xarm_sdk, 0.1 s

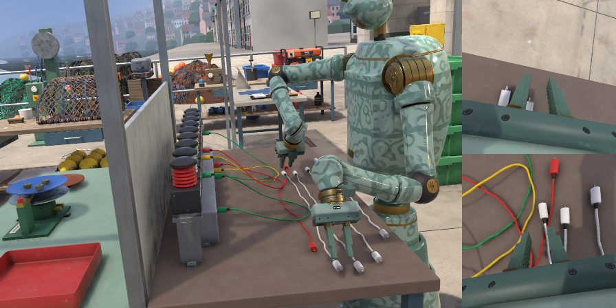R 336 -267 71, 12 -55 -82, -98 -20 -1, 27. L 339 527 70, 1 57 -82, 100 1 2, 27. Base. Camera 621 1499 593, -3 -97 -25, -100 5 -7
right.set_servo_cartesian([336.1, -267.2, 70.6, -179.6, -34.4, -78.9])
right.set_gripper_position(208)
left.set_servo_cartesian([339.1, 527.3, 70.3, 178.8, -34.8, 91.0])
left.set_gripper_position(211)
base.move(0.0, 0.0, 0.0)

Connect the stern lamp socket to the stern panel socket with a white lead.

right.set_servo_cartesian([336.4, -266.2, 70.7, -179.7, -34.5, -78.8])
left.set_servo_cartesian([339.4, 528.2, 69.6, 178.8, -34.7, 91.0])
base.move(-0.9, -35.3, 0.1)
